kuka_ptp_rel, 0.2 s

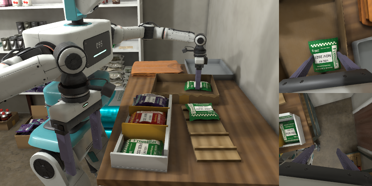R joints 118 94 -99 137 -78 104 53, 269 -360 168, 0 0 -100, -14 -99 0, 97. L joints 77 70 -85 67 89 -82 4, 466 564 29, 0 0 -100, -12 99 0, 102. Torso joints 350. Base. Camera 567 -785 560, -30 87 -40, 95 31 -3

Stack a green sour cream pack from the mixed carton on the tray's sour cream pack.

R: PTP_REL {A1 -0.01, A2 0.04, A3 -0.01, A4 -0.01, A5 -0.02, A6 0.00, A7 -0.06}
L: PTP_REL {A1 0.17, A2 0.04, A3 0.12, A4 0.78, A5 -0.17, A6 -0.30, A7 0.75}
L: GRIP(101.0)
